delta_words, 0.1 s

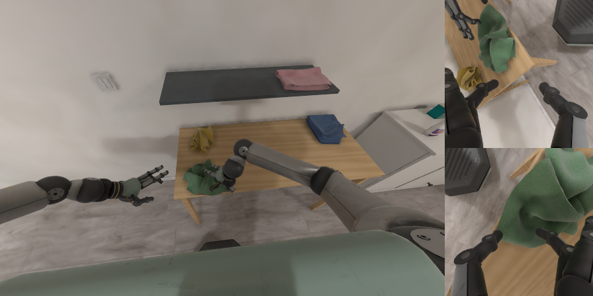R 2 702 320, -17 97 18, -69 -25 68, 56, tips 0 -37 145, 23 102 129, 0 36 146, -23 100 131. L -297 633 254, 51 80 32, -49 57 -66, 69, tips 0 44 145, 23 -103 129, 0 -42 146, -23 -103 129. Base. Head -6 52. Camera 765, 0 79 61, 100 0 0

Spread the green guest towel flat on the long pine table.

R left 1 down 10 away 1 tipnear 1 ccw 1 tipright 1 open 1t500500500i500500500m500500500r500504496 L right 0 tipaway 0 open 1t500500500i500500500m500500500r500501500 B500500500 E500499
